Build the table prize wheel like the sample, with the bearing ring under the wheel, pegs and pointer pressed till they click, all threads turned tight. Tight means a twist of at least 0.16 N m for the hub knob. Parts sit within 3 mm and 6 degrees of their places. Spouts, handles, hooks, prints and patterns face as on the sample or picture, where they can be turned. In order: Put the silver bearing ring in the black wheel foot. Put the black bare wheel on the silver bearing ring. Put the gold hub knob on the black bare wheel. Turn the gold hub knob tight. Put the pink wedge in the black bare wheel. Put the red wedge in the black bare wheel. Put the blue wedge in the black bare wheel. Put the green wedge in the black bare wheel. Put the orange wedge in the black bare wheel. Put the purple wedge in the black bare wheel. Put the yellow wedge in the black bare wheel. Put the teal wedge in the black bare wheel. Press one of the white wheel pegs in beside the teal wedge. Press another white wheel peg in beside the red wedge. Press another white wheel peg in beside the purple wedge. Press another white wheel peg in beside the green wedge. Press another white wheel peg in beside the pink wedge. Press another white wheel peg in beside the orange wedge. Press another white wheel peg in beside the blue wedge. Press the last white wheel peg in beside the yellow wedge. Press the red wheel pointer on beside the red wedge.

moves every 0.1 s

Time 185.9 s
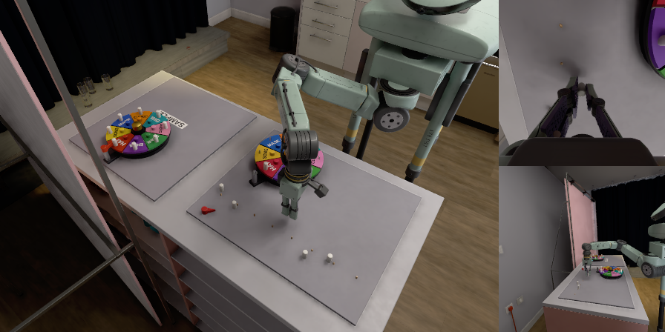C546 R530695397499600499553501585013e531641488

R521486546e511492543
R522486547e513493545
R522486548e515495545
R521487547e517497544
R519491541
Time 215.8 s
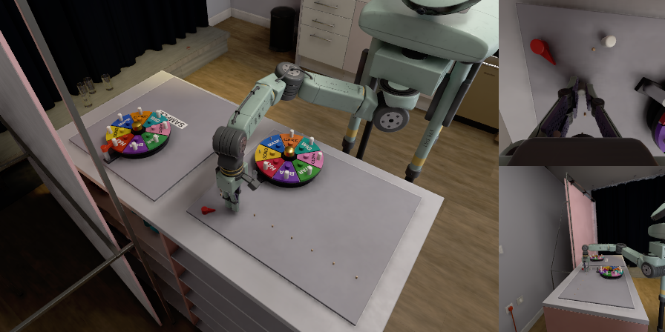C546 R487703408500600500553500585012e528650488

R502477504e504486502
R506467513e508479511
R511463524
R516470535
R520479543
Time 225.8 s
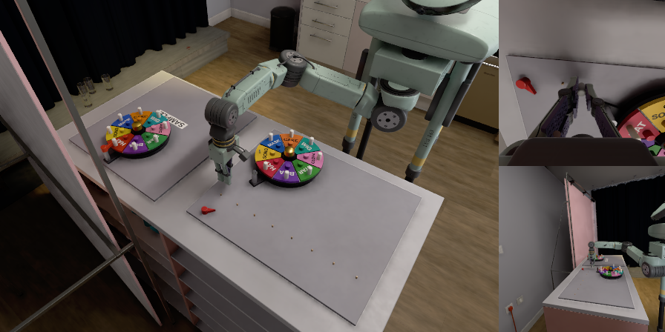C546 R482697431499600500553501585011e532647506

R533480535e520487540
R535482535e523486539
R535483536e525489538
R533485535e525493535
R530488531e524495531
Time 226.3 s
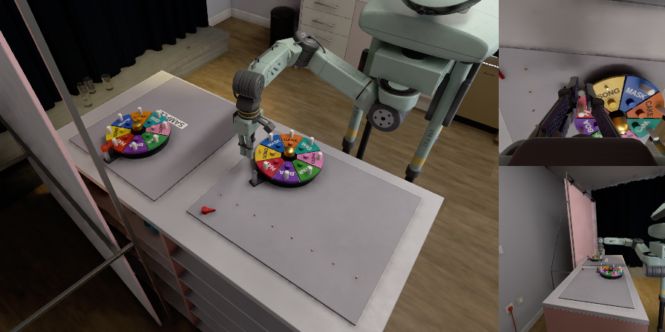C546 R499687450499600499553501585011e545642527

R524495524e519498524
R516503516
R508507508
R503505503
hold
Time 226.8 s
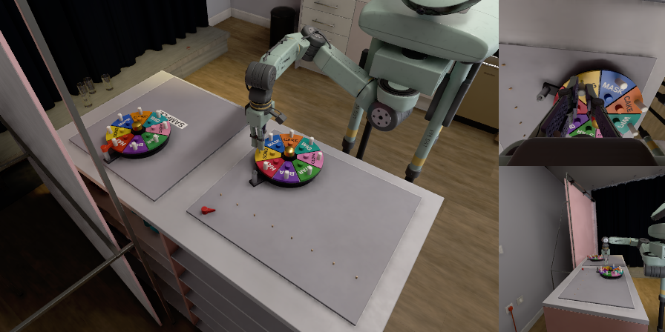C546 R507688458500600500553500585011e551642535

hold
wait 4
R500502501
R500504501
R500506501
R500506501
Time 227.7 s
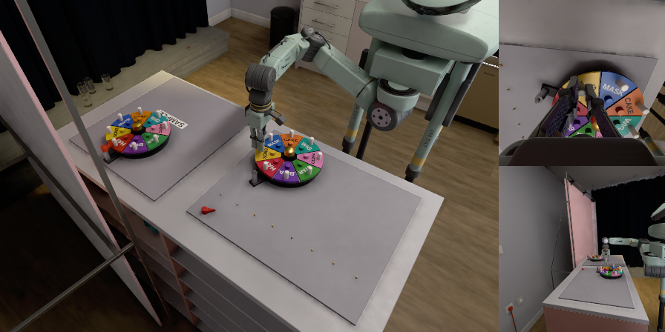C546 R507690458500600500553500585011e551643536

R501507500
R501507500
R500505500
hold
hold
R500506500
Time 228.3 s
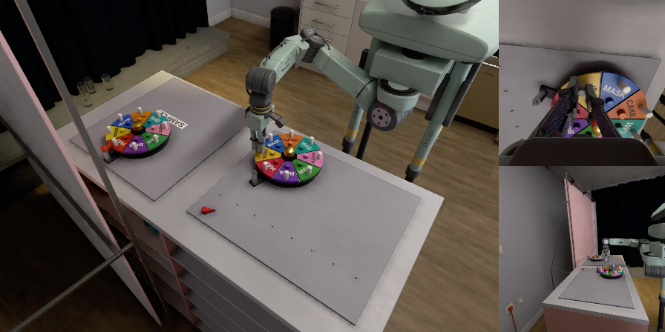C546 R507691458500600500553501585011e550644536

R500511500
R500514500
R501514500
R500514500
R500512500
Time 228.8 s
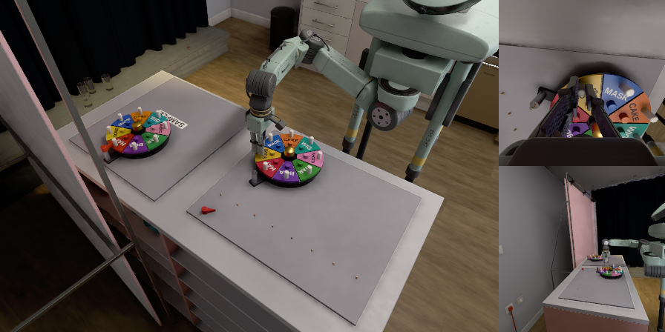C546 R507694458499600499553501585011e550646537

hold
hold
R500503500e501498500
R501495500e502493499
R501494500
hold
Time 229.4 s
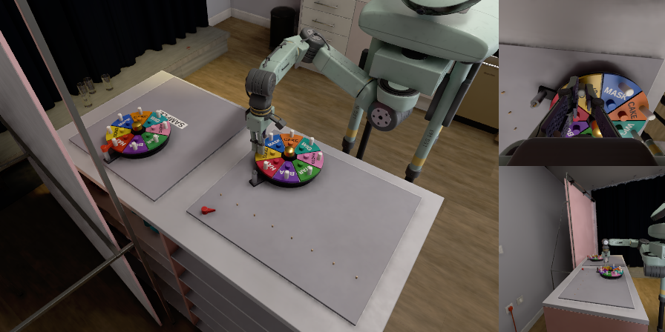C546 R507693458500600500553500585011e550644536

hold
R500498500500500500513
hold
hold
hold
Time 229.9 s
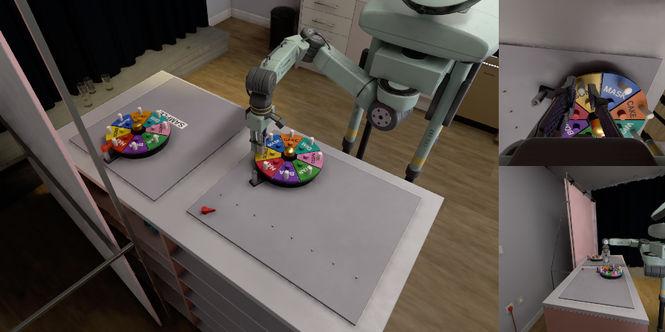C546 R507692458499600500553500585024e551644536

R499499500500499499500
R498489499500496499500
R496479495500491500500
R491477488500476501500
R485482481500462500507e482502478
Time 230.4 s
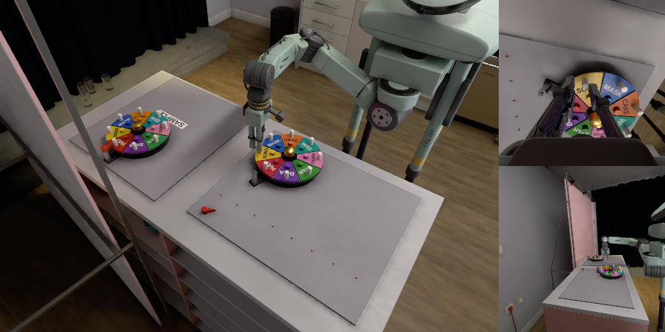C546 R505685456500600500537501593024e548643533

R482490477501455500500e479505474
R481495476500453500500e479508473
R482500477500453500500e480512474
R481503477500452501500e485503475
R482505477500453501500e489497477
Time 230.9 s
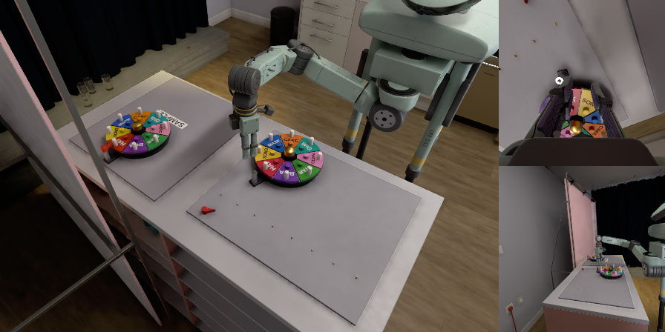C546 R495683443501600500456500590031e538646519

R482504477500453501500e488502476
R481504477500452501500e487508475
R481506477500452501500e487509473
R482505477500452500500e489507473
R482505476500452500500e492501473
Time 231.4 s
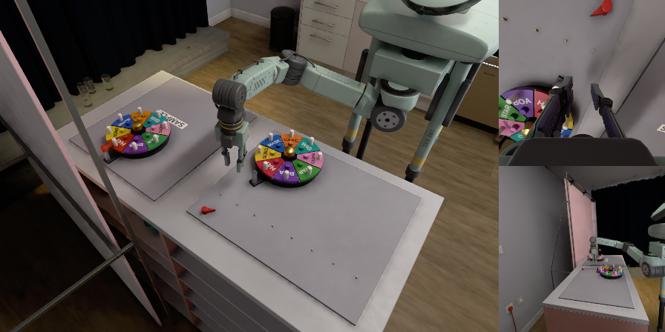C546 R486685431501600500403501525031e532649505

R481505477499453501500e493496472
R481504477499452501500e494499472
R481504477500452501500e494504470
R482505477500452501500e494506469
R482505477500452501500e495506468
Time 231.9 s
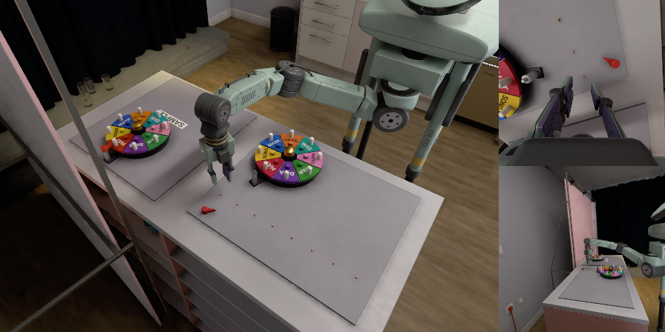C546 R476688419501600500418501442031e528650488

R482505476499452501500e496505467
R482507477499454501500e497505466
R482507479500457501500e500504466
R485507482500464501500e501505470
R488507485499470501500e501504477
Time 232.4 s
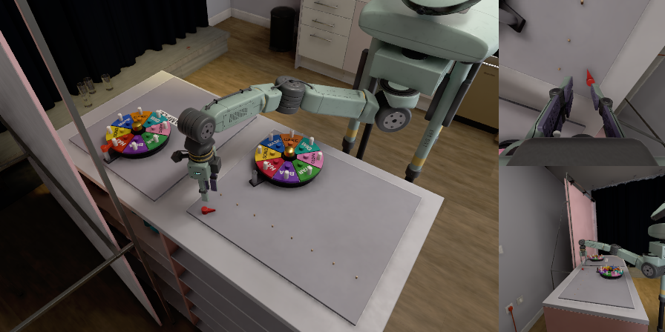C546 R468691407501600500483501401031e528652470

R492510490499478501500
R494511494500486501500
R496508497500492501500
R499503498
R500500500
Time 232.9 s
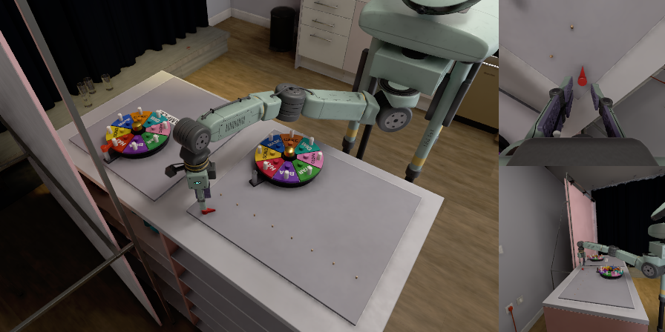C546 R465695404500600500508500400031e528654466

hold
hold
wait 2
R499506499500502500500
R499512499500503500500
R499519499
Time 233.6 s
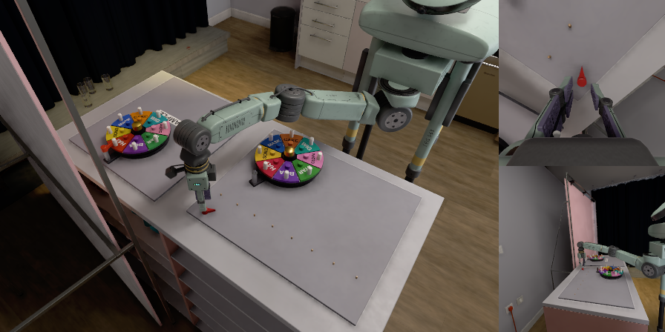C546 R465697404500600500505500400031e528656466

R500522500500501500500
R500519500
R500513500
R500506500
hold
